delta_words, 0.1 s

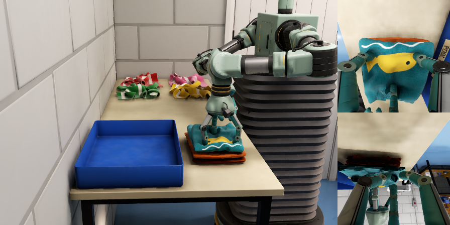R 219 421 1232, 6 76 -64, 89 -33 -30, 25, tips 0 -17 147, 19 11 146, -19 11 147. L 167 436 1055, 0 100 0, -82 0 -57, 100, tips 0 55 146, 48 -28 147, -54 -31 147. Base. Camera 506, 0 31 95, 100 -1 0

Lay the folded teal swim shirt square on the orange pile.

R right 5 down 10 near 20 tipnear 4 close 8t500505500i496498500m504497500 L right 0 open 1t500500500i500500500m500500499 B500500500
